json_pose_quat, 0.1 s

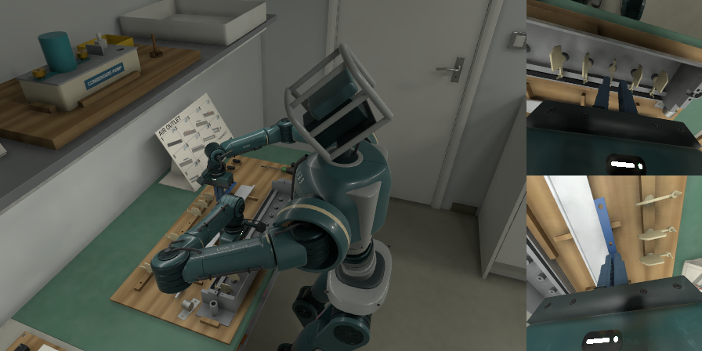R 512 -169 894, 1 1 -100, 100 0 1, 3. L 317 88 906, 0 0 -100, 0 100 0, 16. Base. Camera -109 844 1828, 32 -75 -58, -93 -37 -3
{"right": {"position": [0.512, -0.169, 0.894], "rotation": [0.002, -0.708, -0.706, -0.005], "gripper": 0.003}, "left": {"position": [0.317, 0.088, 0.906], "rotation": [0.000, 0.001, 1.000, 0.001], "gripper": 0.016}, "base": [0.000, 0.000, 0.000]}

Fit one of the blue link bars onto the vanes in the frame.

{"right": {"position": [0.495, -0.141, 0.917], "rotation": [0.001, -0.708, -0.707, -0.001], "gripper": 0.000}, "left": {"position": [0.350, 0.114, 0.923], "gripper": 0.019}}
